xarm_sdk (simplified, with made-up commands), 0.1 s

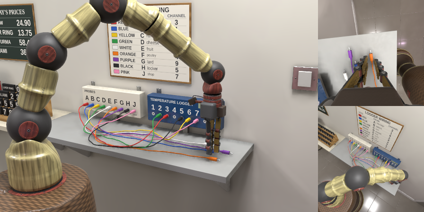R 475 -415 47, 0 0 -100, -100 8 0, 22. Base. Camera -637 -837 549, 83 48 -28, 49 -87 -3
arm.set_servo_cartesian([475.3, -415.4, 47.4, 180.0, 0.1, -94.6])
arm.set_gripper_position(141)
base.move(0.0, 0.0, 0.0)

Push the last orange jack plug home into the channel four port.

arm.set_servo_cartesian([474.6, -414.9, 47.4, 179.9, 0.2, -93.8])
